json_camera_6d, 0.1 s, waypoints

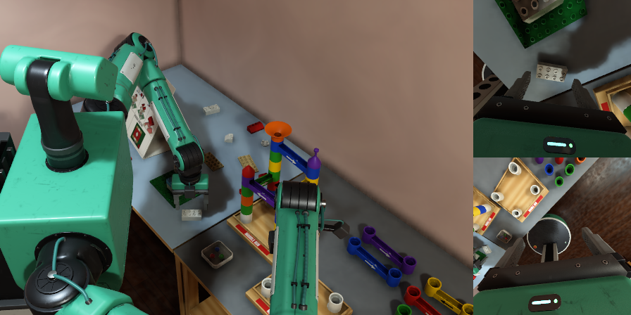R 107 237 1055, -2 76 65, 8 65 -76, 110. L -145 155 1624, -2 76 65, 100 0 3, 79. Base. Camera 1234, 2 -76 -65
{"right": {"position": [0.107, 0.237, 1.055], "rotation": [0.997, -0.036, 0.075, 0.080, 0.650, -0.755], "gripper": 0.110}, "left": {"position": [-0.145, 0.155, 1.624], "rotation": [-0.026, -0.655, 0.755, 1.000, -0.004, 0.031], "gripper": 0.079}, "base": [0.000, 0.000, 0.000]}

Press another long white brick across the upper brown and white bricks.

{"right": {"position": [0.108, 0.237, 1.055], "rotation": [0.997, -0.036, 0.075, 0.080, 0.651, -0.755], "gripper": 0.110}, "left": {"position": [-0.147, 0.171, 1.639], "rotation": [-0.039, -0.655, 0.755, 0.999, -0.007, 0.046], "gripper": 0.079}, "base": [0.000, 0.000, 0.000]}
